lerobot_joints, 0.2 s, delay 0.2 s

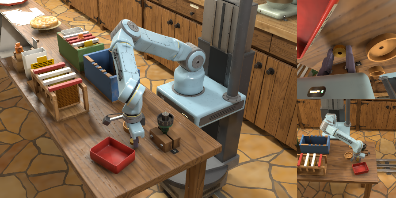R joints 4 59 65 85 -79 85 -121, 563 287 842, -1 0 -100, -28 -96 0, 30. Torso joints 408. Base. Camera 1089 1165 1657, -47 -70 -53, -83 56 0
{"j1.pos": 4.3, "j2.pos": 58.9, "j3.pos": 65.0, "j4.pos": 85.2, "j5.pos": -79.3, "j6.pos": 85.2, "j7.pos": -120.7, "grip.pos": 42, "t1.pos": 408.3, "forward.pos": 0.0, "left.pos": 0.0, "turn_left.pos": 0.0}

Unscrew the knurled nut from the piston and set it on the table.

{"j1.pos": 4.2, "j2.pos": 59.4, "j3.pos": 64.7, "j4.pos": 85.6, "j5.pos": -79.5, "j6.pos": 84.4, "j7.pos": -120.1, "grip.pos": 60, "t1.pos": 408.3, "forward.pos": 0.0, "left.pos": 0.1, "turn_left.pos": 0.0}
